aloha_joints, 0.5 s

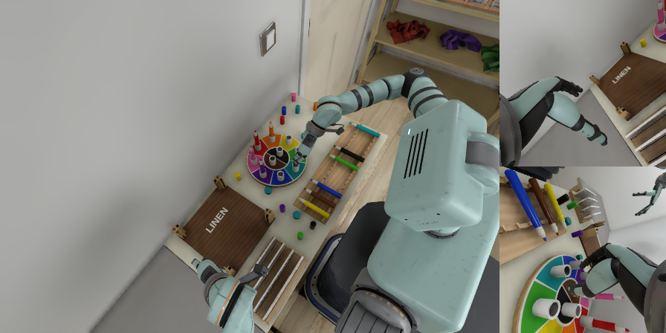R joints 49 68 -42 122 -107 57 114, 457 -141 830, 34 11 -93, -13 99 7, 22, tips 13 15 105, 13 63 105, 6 36 62. L joints -1 94 39 138 112 -97 80, 397 329 1006, 0 0 -100, -100 0 0, 81, tips 13 10 103, 18 -89 104, 3 -90 105. Torso joints 167. Base. Camera 223 294 1684, 37 -32 -87, -80 -59 -12
[-0.011, 1.636, 0.682, 2.402, 1.960, -1.685, 1.394, 1.00, 0.013, 0.010, 0.103, 0.018, -0.089, 0.104, 0.003, -0.090, 0.105, 0.854, 1.190, -0.739, 2.126, -1.876, 0.993, 1.990, 0.27, 0.013, 0.015, 0.105, 0.013, 0.063, 0.105, 0.006, 0.036, 0.062, 0.167, 0.000, 0.000, 0.000]

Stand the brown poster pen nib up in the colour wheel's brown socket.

[-0.011, 1.635, 0.682, 2.402, 1.960, -1.685, 1.393, 1.00, 0.013, 0.010, 0.103, 0.018, -0.089, 0.104, 0.003, -0.090, 0.105, 0.954, 1.101, -0.827, 2.141, -1.840, 1.227, 2.225, 0.27, 0.013, 0.016, 0.105, 0.013, 0.063, 0.105, 0.006, 0.036, 0.063, 0.167, 0.000, 0.000, 0.000]
